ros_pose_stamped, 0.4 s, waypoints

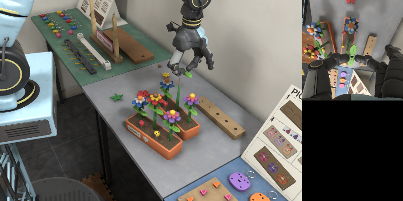R 625 74 228, 0 1 -100, 91 42 0, 12, tips 0 -20 158, 30 100 173, 0 15 160, -30 101 173. Camera 276 -736 794, 21 75 -63, 97 -25 2
pose: {position: {x: 0.6247, y: 0.0740, z: 0.2282}, orientation: {x: -0.538, y: -0.843, z: -0.001, w: 0.003}}
gripper: {position: 0.0123}
thumb: {thumb_x: 0.0000, thumb_y: -0.0204, thumb_z: 0.1576}
index: {index_x: 0.0303, index_y: 0.1005, index_z: 0.1728}
middle: {middle_x: 0.0000, middle_y: 0.0152, middle_z: 0.1599}
ring: {ring_x: -0.0303, ring_y: 0.1010, ring_z: 0.1735}

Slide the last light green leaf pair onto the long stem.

pose: {position: {x: 0.6102, y: 0.0724, z: 0.2254}, orientation: {x: -0.538, y: -0.843, z: -0.005, w: -0.001}}
gripper: {position: 0.0000}
thumb: {thumb_x: 0.0000, thumb_y: -0.0172, thumb_z: 0.1559}
index: {index_x: 0.0303, index_y: 0.1006, index_z: 0.1727}
middle: {middle_x: 0.0000, middle_y: 0.0112, middle_z: 0.1579}
ring: {ring_x: -0.0303, ring_y: 0.1009, ring_z: 0.1735}
